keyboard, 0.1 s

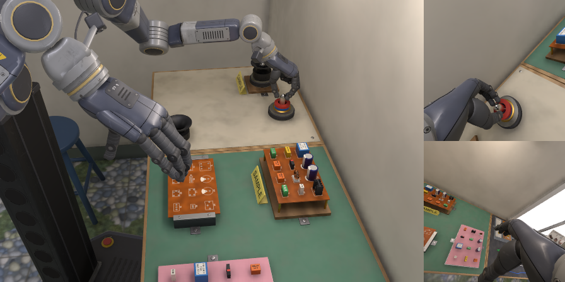R -105 400 452, 0 100 0, 98 0 -21, 96, tips 15 -12 123, 21 106 124, 4 106 125, -13 107 122, -28 104 102. L 213 700 1088, -1 100 -1, -99 0 16, 17, tips 16 -29 125, 24 -61 125, 6 -62 126, -10 -43 56, -22 -42 50. Base. Camera 777, -1 63 77, 100 2 0

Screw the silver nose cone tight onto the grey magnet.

L> d1 q10 thumb 0 -1 0 middle 0 -1 0 ring 0 1 3 little 0 1 3
